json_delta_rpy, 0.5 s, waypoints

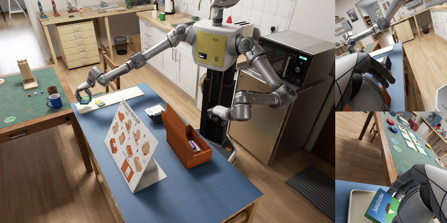R 732 -633 71, 1 -2 -100, 57 -82 2, 53, tips 13 16 134, 25 85 135, 6 85 135, -11 86 131. L 519 278 172, -27 -22 -94, 10 96 -26, 58, tips 13 -14 134, 25 -88 135, 7 -88 135, -11 -44 71. Base. Camera 1521 669 992, -65 -48 -59, -59 81 -1

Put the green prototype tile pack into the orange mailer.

{"right": {"position": {"x": -24.9, "y": 87.4, "z": 60.4}, "rotation": {"roll": 0.0, "pitch": -0.2, "yaw": 7.4}, "grip": 0.37, "thumb": {"thumb_x": 1.1, "thumb_y": 17.6, "thumb_z": -2.2}, "index": {"index_x": -0.6, "index_y": -9.8, "index_z": -1.1}, "middle": {"middle_x": -0.2, "middle_y": -5.8, "middle_z": -1.1}, "ring": {"ring_x": 0.0, "ring_y": -2.6, "ring_z": -0.2}}, "left": {"position": {"x": -0.7, "y": 0.3, "z": 0.2}, "thumb": {"thumb_x": -0.3, "thumb_y": -0.6, "thumb_z": -0.1}, "index": {"index_x": 0.0, "index_y": 0.6, "index_z": 0.0}, "middle": {"middle_x": 0.0, "middle_y": -0.1, "middle_z": 0.0}, "ring": {"ring_x": 0.0, "ring_y": 0.0, "ring_z": 0.1}}}
